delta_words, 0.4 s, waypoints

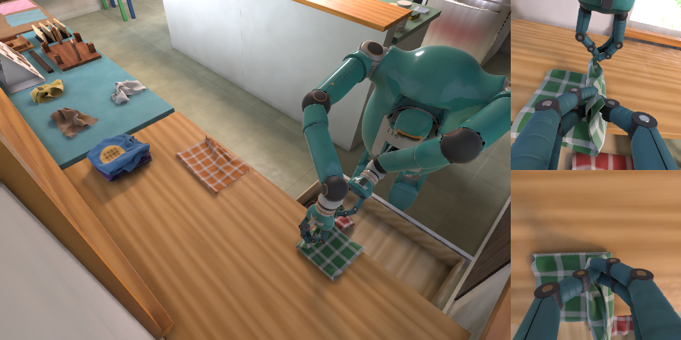R 174 890 497, -18 98 -11, -69 -5 72, 0, tips 0 -3 141, 12 1 143, -12 7 145. L 286 885 602, -70 39 -60, -68 -13 72, 0, tips 0 4 142, 12 -7 145, -12 -6 145. Base. Camera 1761, 0 74 67, 100 0 0

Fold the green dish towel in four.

R right 19 down 16 near 21 tipnear 1 tipleft 3t500519488i500487493m500480490 L right 21 down 14 near 25 tipaway 8 ccw 8 tipleft 7t500479487i500519491m500517491 B500500500
